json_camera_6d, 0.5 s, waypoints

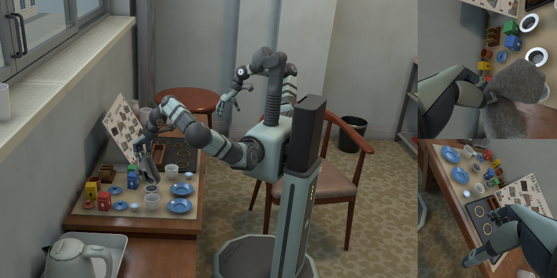R 99 -132 2083, 13 87 47, -94 26 -23, 81, tips 13 -10 103, 18 89 104, 3 90 105, -11 90 102. L -260 82 1718, 3 99 15, 82 6 -56, 0, tips 14 -31 105, 18 -43 106, 3 -42 106, -10 -38 102. Base. Camera 1678, 4 -91 -42
{"right": {"position": [0.099, -0.132, 2.083], "rotation": [0.322, 0.414, -0.851, -0.938, 0.259, -0.229], "gripper": 0.081, "thumb": [0.013, -0.010, 0.103], "index": [0.018, 0.089, 0.104], "middle": [0.003, 0.090, 0.105], "ring": [-0.011, 0.090, 0.102]}, "left": {"position": [-0.260, 0.082, 1.718], "rotation": [0.566, -0.146, 0.812, 0.824, 0.061, -0.563], "gripper": 0.000, "thumb": [0.014, -0.031, 0.105], "index": [0.018, -0.043, 0.106], "middle": [0.003, -0.042, 0.106], "ring": [-0.010, -0.038, 0.102]}, "base": [0.000, 0.000, 0.000]}

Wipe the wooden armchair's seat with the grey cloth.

{"right": {"position": [0.101, -0.132, 2.083], "rotation": [0.322, 0.415, -0.851, -0.939, 0.256, -0.230], "gripper": 0.081, "thumb": [0.013, -0.010, 0.103], "index": [0.018, 0.089, 0.104], "middle": [0.003, 0.090, 0.105], "ring": [-0.011, 0.090, 0.102]}, "left": {"position": [-0.258, 0.081, 1.718], "rotation": [0.565, -0.143, 0.812, 0.824, 0.062, -0.563], "gripper": 0.000, "thumb": [0.019, -0.074, 0.077], "index": [0.014, -0.018, 0.091], "middle": [0.005, -0.028, 0.098], "ring": [-0.010, -0.038, 0.102]}, "base": [-0.063, -0.064, -0.092]}
